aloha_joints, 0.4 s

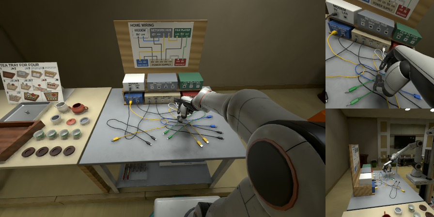R joints 6 -5 128 30 25 -29, 577 38 86, 4 28 -96, 99 -12 0, 10, tips 24 45 154, 25 89 156, 8 62 105, -14 57 94, -30 55 85. Torso joints 378. Base. Head -2 42. Camera 24 153 651, 74 -3 -67, -3 -100 0
[0.105, -0.084, 2.240, 0.519, 0.438, -0.513, 0.07, 0.024, 0.045, 0.154, 0.025, 0.089, 0.156, 0.008, 0.062, 0.105, -0.014, 0.057, 0.094, -0.030, 0.055, 0.085, 0.378, 0.000, 0.000, 0.000, -0.034, 0.732]

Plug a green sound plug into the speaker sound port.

[0.141, -0.010, 2.172, 0.691, 0.684, -1.051, 0.07, 0.024, 0.044, 0.154, 0.024, 0.089, 0.156, 0.008, 0.062, 0.105, -0.014, 0.058, 0.093, -0.030, 0.055, 0.085, 0.378, 0.000, 0.000, 0.000, -0.035, 0.732]
